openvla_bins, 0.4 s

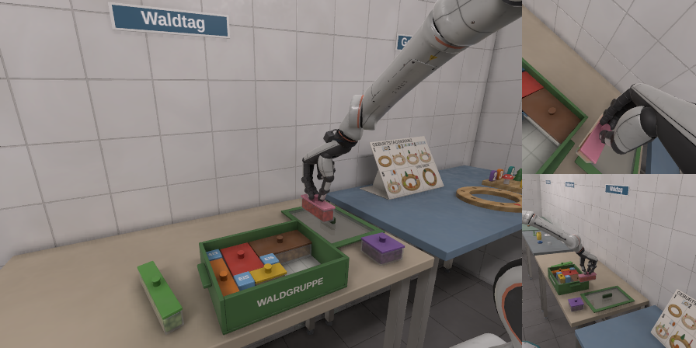R 183 66 800, 3 97 26, -54 -20 81, 10, tips 22 50 176, 34 80 178, 9 82 178, -14 60 80, -31 60 72. Base. Camera 1329, -3 -96 -27

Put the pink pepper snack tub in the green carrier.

128 128 127 128 128 128 0 128 128 128 128 128 128 128 128 128 128 128 128 128 128 128 53 165 128
